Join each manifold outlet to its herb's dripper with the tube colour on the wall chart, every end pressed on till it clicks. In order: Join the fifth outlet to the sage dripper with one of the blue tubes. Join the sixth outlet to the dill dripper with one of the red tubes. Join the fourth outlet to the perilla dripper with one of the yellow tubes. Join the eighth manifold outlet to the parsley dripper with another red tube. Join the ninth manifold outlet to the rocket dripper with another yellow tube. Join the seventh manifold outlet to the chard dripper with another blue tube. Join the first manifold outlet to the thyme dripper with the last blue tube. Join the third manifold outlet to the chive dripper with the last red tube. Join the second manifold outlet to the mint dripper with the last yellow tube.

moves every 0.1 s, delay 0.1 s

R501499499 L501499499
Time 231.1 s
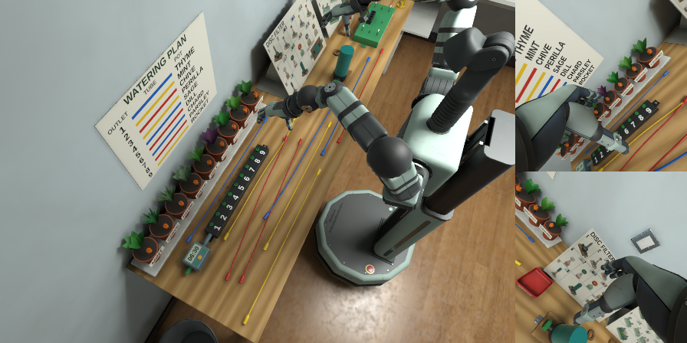C562 R575703507500600500411500546081t513490603i518589604m503590605r489590602e664659490 L518713408501600499589499454080t513510603i518411604m503411605r489410602e575652337

Lm500501500
Li498500500m500516499r500509501
Li496500500m500537488r500536496
Li496500500m501546468r502553473
Li497500500m502534464r502542457
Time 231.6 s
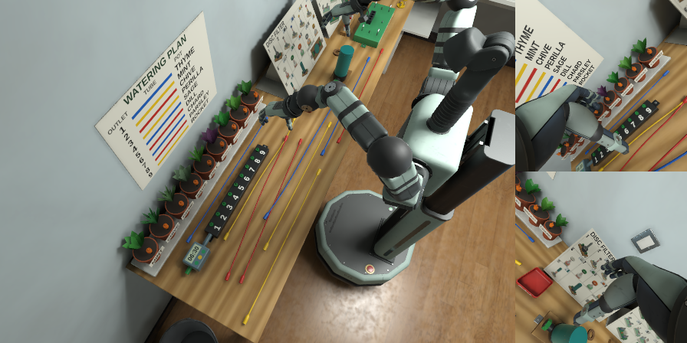C562 R575703507500600500411500546081t513490603i518589604m503590605r489590602e664659490 L518713408501600499589499454072t513510603i515411604m503440598r489436601e575652337

Lm501514474r502519463
hold
Lm500501494
Lr500499496
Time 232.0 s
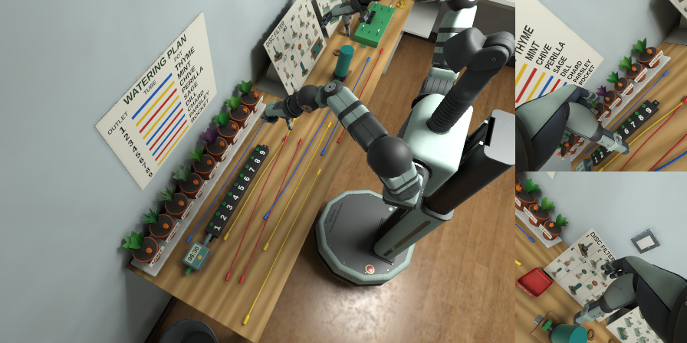C562 R575703507500600500411500546081t513490603i518589604m503590605r489590602e664659490 L518713408501600499589499454061t513511603i513411604m505463566r491467559e575652337

Rm500499500
Ri498500500m500484499r500491501
Ri496500500m500463488r500464495
Ri496500500m501454468r502447472
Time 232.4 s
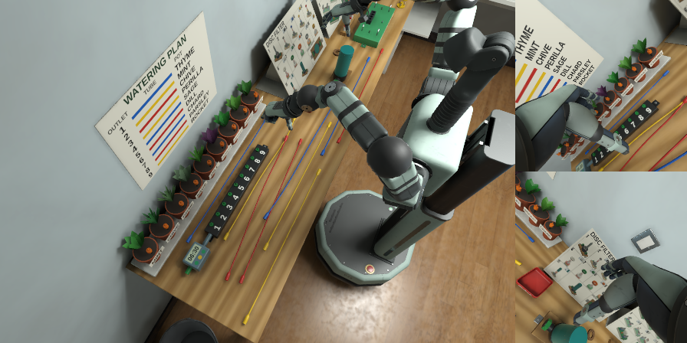C562 R575703507500600500411500546081t513490603i517589604m503579605r489583603e664659490 L518713408501600499589499454060t513511603i513411604m505464563r491466556e575652337

Rm502466464r502458456
Rm501485474r502483465
Rm501496489r501497483
Rm500499494r500499494
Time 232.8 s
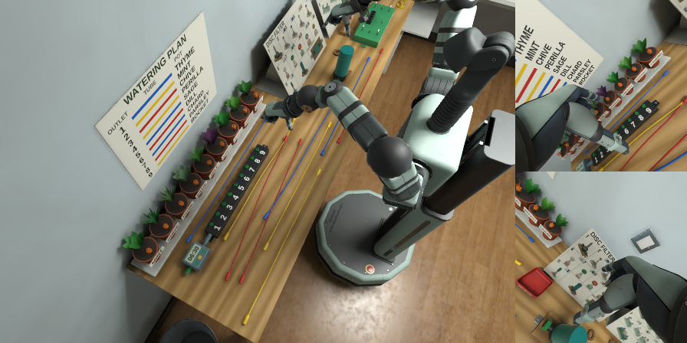C562 R575703507500600500411500546060t513489603i513588604m505537567r491534561e664659490 L518713408501600499589499454060t513511603i513411604m505464563r491466556e575652337

Rm500500496r500500495
R501502499 L501503499
R501509499e499509500 L501509499e499509501
R501515499e498516500 L500515499e499517501
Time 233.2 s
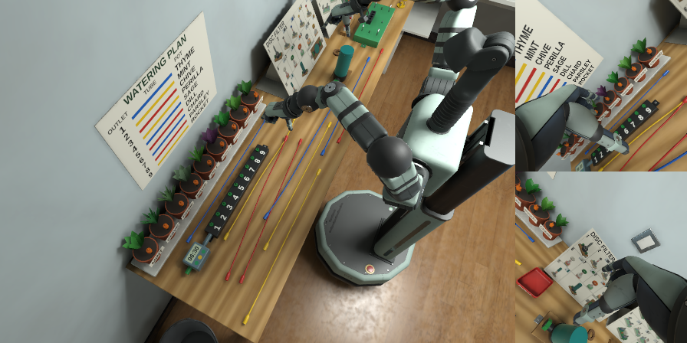C562 R575704507500600500411500546060t513489603i513588604m505537563r491534555e664660490 L518714408501600499589499454060t513511603i513411604m505464563r491466556e575652337

R500515499e498517499 L500515499e500518501
R500508499e498510499 L501508499e500511501
hold
hold
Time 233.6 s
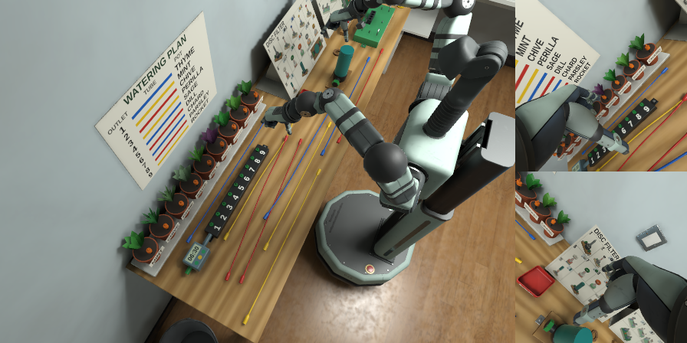C562 R574710507501600500411501546060t513489603i513588604m505537562r492534555e664665490 L518719408501600499589499454060t513511603i513411604m505464563r491466556e575658337

hold
hold
hold
L500500499 B499503500
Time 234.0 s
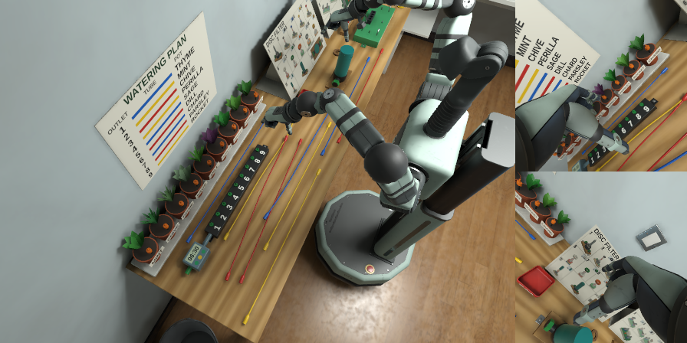C562 R575709507500600500411500546060t513489603i513588604m505537562r492534555e664665490 L518719408501600499589499454060t513511603i513411604m505464563r491466556e575658337

B498512500
B496525500
B494538501
B492549501
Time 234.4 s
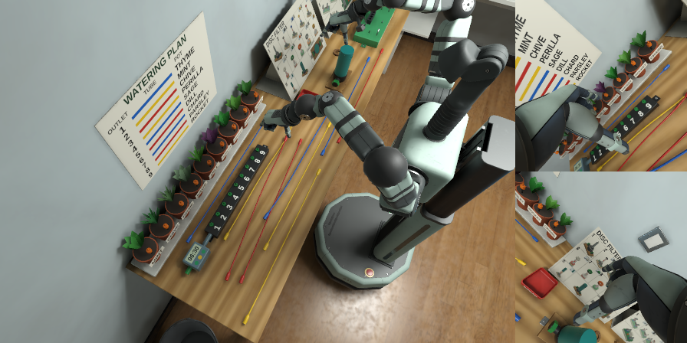C562 R573710502500600499411501546060t513489603i513588604m505537562r492534555e662665485 L516719402501600498589499454060t513511603i513411604m505464563r491466556e573658332

B491557501
B490562501
B490565502
B490565501
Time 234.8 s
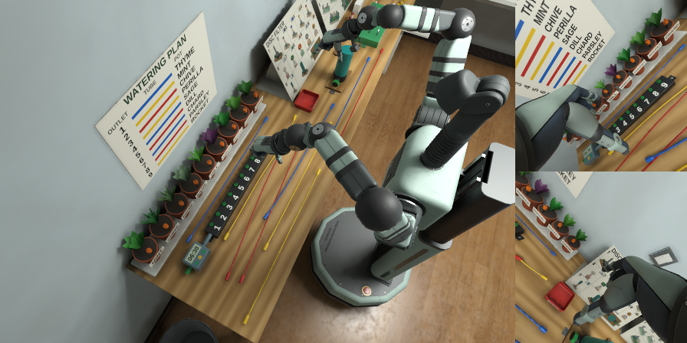C562 R564709477501600500411501546060t513489603i513588604m505537562r492534555e655665463 L508719377501600499589499455060t513511603i513411604m505464563r491466556e566658310

B490562501
B491557501
B492550501
B494540501
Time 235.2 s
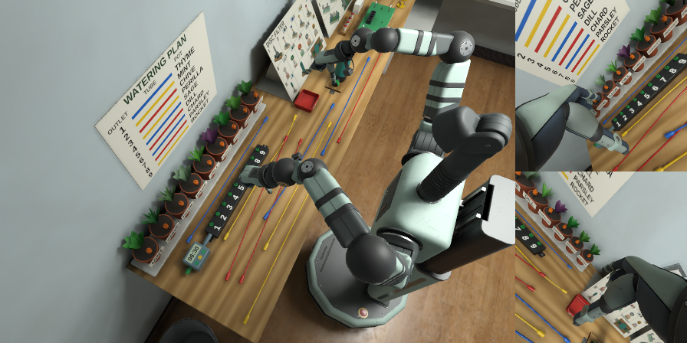C562 R556709452501600500411500546060t513489603i513588604m505537562r492534555e647665438 L500719352501600499589499455060t513511603i513411604m505464563r491466556e558658285

B495528501
B498516500
hold
hold
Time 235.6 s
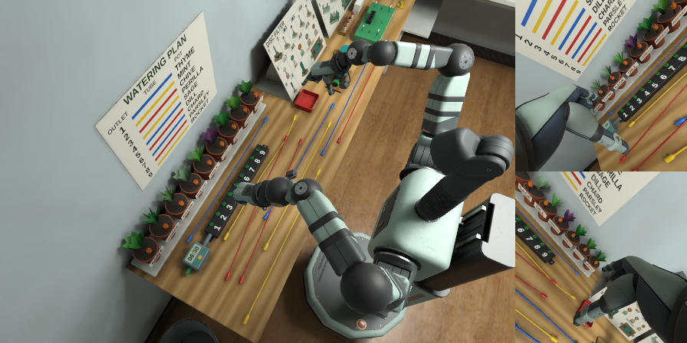C562 R552709442501600500411500546060t513489603i513588604m505537562r492534555e642666426 L496719341501600500589499455060t513511603i513411604m505464563r491466556e554658273

hold
hold
hold
hold
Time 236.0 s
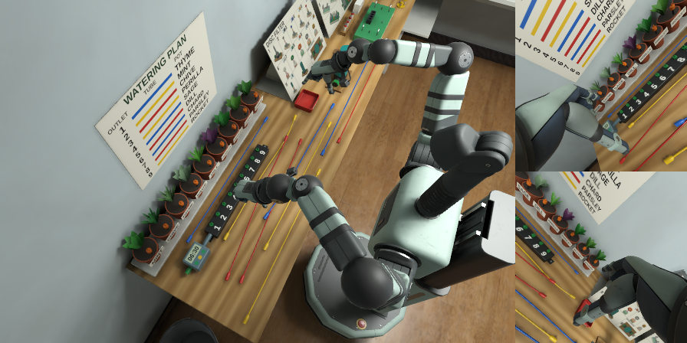C562 R553710443500600500411501546060t513489603i513588604m505537562r492534555e642665426 L497719343501600499589499455060t513511603i513411604m505464563r491466556e554658273

hold
hold
R498505502501500500500t500502501i499500500e494503505 L497504499t500498500i500501500
R494511503502500499500i499498501e489507510 L492509497499500501500t500493502i500506502m500500499r500500499
